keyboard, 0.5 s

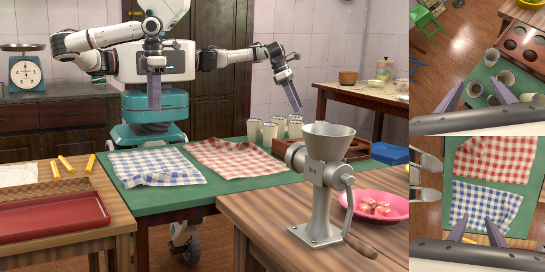R -164 278 1392, 0 100 0, 39 0 -92, 50. L 400 351 1763, 43 89 -15, -34 1 -94, 81. Base. Camera 1240, 0 26 96, 100 -1 0

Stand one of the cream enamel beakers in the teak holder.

L> d4 f7 w11 k1 q2 l1
